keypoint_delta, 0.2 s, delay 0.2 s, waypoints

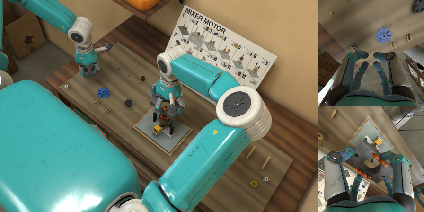R 74 833 554, 0 100 0, -77 0 63, 95, tips 0 -54 123, 34 0 122, 0 55 123, -31 0 122. L -224 915 748, 0 100 0, 91 0 -42, 21, tips 0 17 123, 17 0 123, 0 -17 123, -17 0 123. Base. Camera 1034, 5 84 54, 100 -6 0

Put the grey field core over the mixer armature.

R500520498488500509512500491t500541490i455502472m500445482r543502472 L500500499503500498495500502t500500500i501500500m500500500r500500500 B500500500
